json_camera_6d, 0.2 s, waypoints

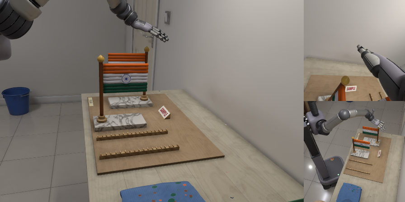R -14 -264 1048, 16 74 66, 95 5 -29, 26, tips 48 87 62, 22 121 81, 4 129 86, -15 122 82. Base. Camera 1257, 6 -92 -37
{"arm": {"position": [-0.014, -0.264, 1.048], "rotation": [0.250, -0.675, 0.694, 0.955, 0.052, -0.293], "gripper": 0.026, "thumb": [0.048, 0.087, 0.062], "index": [0.022, 0.121, 0.081], "middle": [0.004, 0.129, 0.086], "ring": [-0.015, 0.122, 0.082]}, "base": [0.000, 0.000, 0.000]}

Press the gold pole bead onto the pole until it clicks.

{"arm": {"position": [-0.008, -0.250, 1.055], "rotation": [0.233, -0.548, 0.804, 0.936, -0.097, -0.338], "gripper": 0.025, "thumb": [0.046, 0.087, 0.062], "index": [0.022, 0.121, 0.081], "middle": [0.004, 0.129, 0.085], "ring": [-0.015, 0.122, 0.082]}, "base": [0.000, 0.000, 0.000]}
